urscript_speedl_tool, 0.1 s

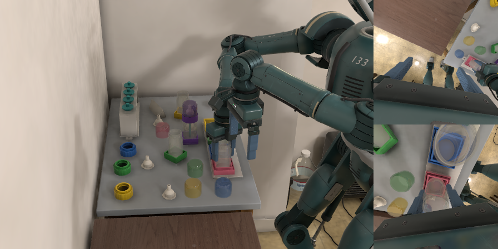R 115 898 1330, 0 100 0, 86 0 51, 51. L 137 671 1051, 0 100 0, -28 0 96, 110. Base. Camera 962, 0 51 86, 100 0 0

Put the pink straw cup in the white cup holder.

speedl(in_tool([0.000, 0.000, 0.000, 0.00, 0.00, 0.00]), a=5) # right
rq_move(160) # right
speedl(in_tool([0.000, 0.000, 0.000, 0.00, 0.00, 0.00]), a=5) # left
rq_move(0) # left
set_base([0.000, 0.000, 0.00])
